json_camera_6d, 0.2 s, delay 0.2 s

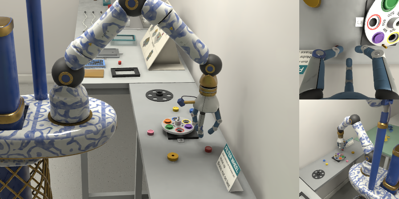R 191 111 1511, -4 90 44, 39 -39 83, 35, tips 0 -26 146, 22 13 146, -22 13 146. Base. Camera 817, 4 -90 -44
{"arm": {"position": [0.191, 0.111, 1.511], "rotation": [-0.920, -0.209, 0.331, 0.389, -0.391, 0.834], "gripper": 0.035, "thumb": [0.000, -0.026, 0.146], "index": [0.022, 0.013, 0.146], "middle": [-0.022, 0.013, 0.146]}, "base": [0.000, 0.000, 0.000]}

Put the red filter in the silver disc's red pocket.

{"arm": {"position": [0.210, 0.139, 1.486], "rotation": [-0.921, -0.204, 0.333, 0.389, -0.391, 0.834], "gripper": 0.035, "thumb": [0.000, -0.026, 0.146], "index": [0.021, 0.012, 0.146], "middle": [-0.021, 0.013, 0.146]}, "base": [0.000, 0.000, 0.000]}
